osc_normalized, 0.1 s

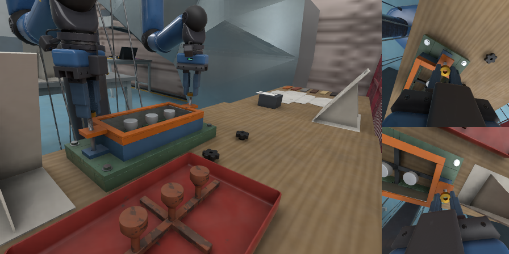R 339 -247 148, 0 0 -100, 43 -91 0, 23. L 369 102 149, 0 0 -100, 97 26 0, 23. Base. Camera 754 -464 279, -52 78 -36, 82 57 5

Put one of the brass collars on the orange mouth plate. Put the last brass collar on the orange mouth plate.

[0.000, -0.003, -0.024, 0.000, 0.000, 0.000, 0.97, -0.003, 0.000, -0.024, 0.000, 0.000, 0.000, 1.00, 0.000, 0.000, 0.000]
